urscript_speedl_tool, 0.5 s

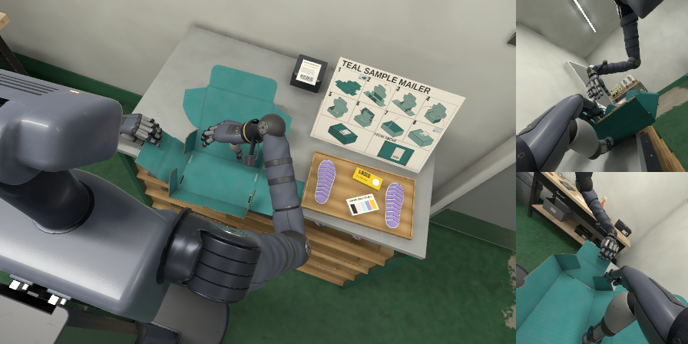R -26 881 526, -13 99 5, -94 -14 32, 96, tips 15 -12 123, 21 106 124, 4 106 125, -12 107 122, -28 104 102. L -252 945 578, 74 65 -19, -63 76 16, 33, tips 15 -22 124, 21 -71 126, 4 -70 126, -13 -71 122, -28 -74 109. Base. Camera 1856, 8 88 46, 100 -10 0

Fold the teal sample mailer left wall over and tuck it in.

speedl(in_tool([0.000, 0.000, 0.000, 0.00, 0.00, 0.00]), a=5) # right
rq_move(0) # right
set_thumb([0.000, 0.000, 0.000]) # right
set_index([0.000, 0.000, 0.000]) # right
set_middle([0.000, 0.000, 0.000]) # right
set_ring([0.000, 0.000, 0.000]) # right
set_little([0.000, 0.000, 0.000]) # right
speedl(in_tool([0.000, 0.000, 0.000, 0.00, 0.00, 0.00]), a=5) # left
rq_move(215) # left
set_thumb([0.000, -0.010, 0.000]) # left
set_index([0.000, 0.020, -0.002]) # left
set_middle([0.000, 0.020, -0.002]) # left
set_ring([0.000, 0.019, 0.000]) # left
set_little([0.000, 0.015, 0.000]) # left
set_base([0.000, 0.000, 0.000])
